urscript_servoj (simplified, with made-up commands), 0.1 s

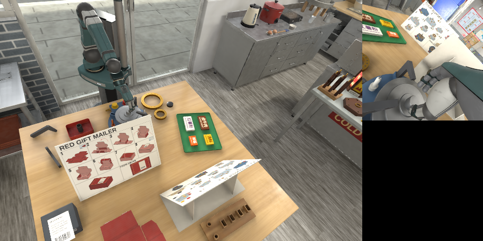R joints -59 11 107 22 0, 332 483 147, 2 4 -100, 51 86 4, 40, tips 15 19 124, 24 75 125, 6 74 125. Torso joints 475. Base. Camera 980 984 1007, -63 -17 -76, -41 90 13
servoj([-1.0312, 0.1927, 1.8700, 0.3897, 0.0004])
rq_move(149)
set_thumb([0.015, 0.019, 0.124])
set_index([0.024, 0.075, 0.125])
set_middle([0.006, 0.074, 0.125])
set_torso([0.475])
set_base([0.000, 0.000, 0.0000])

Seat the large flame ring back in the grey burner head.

servoj([-1.0711, 0.1499, 1.8631, 0.4457, -0.0064])
rq_move(148)
set_thumb([0.015, 0.019, 0.125])
set_base([0.000, 0.000, 0.0001])
